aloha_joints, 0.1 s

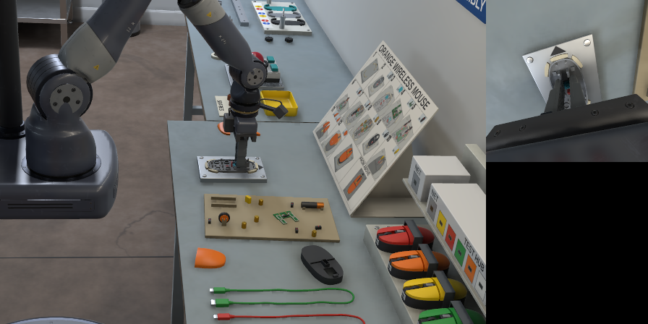R joints -17 45 97 0 39 17, 462 123 833, 0 0 -100, 0 -100 0, 12. Torso joints 503. Base. Camera 176 -1511 1697, 16 87 -46, 99 -14 8
[-0.296, 0.778, 1.689, -0.001, 0.677, 0.294, 0.11, 0.503, 0.000, 0.000, 0.000]

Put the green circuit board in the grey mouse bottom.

[-0.290, 0.749, 1.686, -0.001, 0.711, 0.311, 0.44, 0.503, 0.000, 0.000, 0.000]
